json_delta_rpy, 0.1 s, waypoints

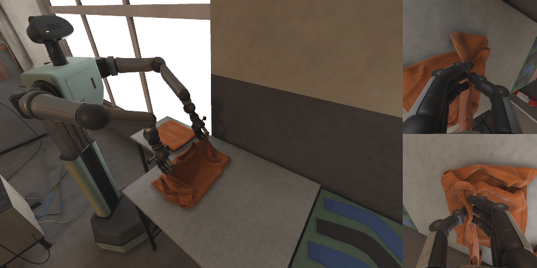R 572 -128 150, 34 -15 -93, -83 42 -37, 2, tips 0 -9 144, 23 5 145, 0 10 147, -23 6 146. L 726 174 151, 46 -22 -86, 77 -39 50, 0, tips 0 6 143, 23 -3 144, 0 -12 147, -23 -5 145. Base. Camera 901 -808 924, -16 79 -59, 98 17 -4

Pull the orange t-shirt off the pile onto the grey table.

{"right": {"position": {"x": -36.5, "y": 18.5, "z": -42.7}, "rotation": {"roll": 0.1, "pitch": 0.2, "yaw": -0.1}, "grip": 0.00, "thumb": {"thumb_x": 0.0, "thumb_y": 4.4, "thumb_z": -2.0}, "index": {"index_x": 0.0, "index_y": 0.0, "index_z": -0.1}, "middle": {"middle_x": 0.0, "middle_y": -6.0, "middle_z": -2.1}, "ring": {"ring_x": 0.0, "ring_y": 0.0, "ring_z": -0.4}}, "left": {"position": {"x": -36.8, "y": 18.2, "z": -42.7}, "rotation": {"roll": 1.4, "pitch": 3.9, "yaw": 0.0}, "grip": 0.01, "thumb": {"thumb_x": 0.0, "thumb_y": -6.6, "thumb_z": -3.1}, "index": {"index_x": 0.0, "index_y": -1.3, "index_z": -0.1}, "middle": {"middle_x": 0.0, "middle_y": 7.5, "middle_z": -2.8}, "ring": {"ring_x": 0.0, "ring_y": 0.0, "ring_z": -0.3}}, "base": {"forward": 0.0, "left": -0.1, "turn_left": -0.1}}
